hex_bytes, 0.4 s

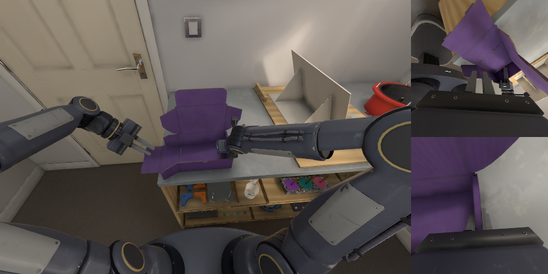R 96 537 410, -4 87 50, 100 0 8, 9. L -205 445 338, 62 78 1, 53 -43 73, 12. Base. Head -4 48. Camera 560, 0 74 67, 100 0 0

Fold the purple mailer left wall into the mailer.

800800800800800800EFC4FE6FD949BCDA23CEDE2E800800800800800
